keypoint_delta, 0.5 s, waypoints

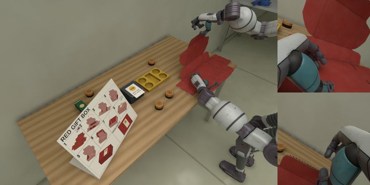R 387 619 1162, -21 95 21, -66 -30 68, 16, tips 24 33 133, 25 84 135, 9 54 93. L 434 894 980, 54 47 70, 70 22 -68, 49, tips 25 -23 153, 30 -93 155, 6 -93 154. Base. Camera 1697, -3 72 69, 100 4 0

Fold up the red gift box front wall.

R492487507516505485490495511t498487506i497512506m500500499 L500513502503508492493504504t473507496i500500500m498498501 B500500500
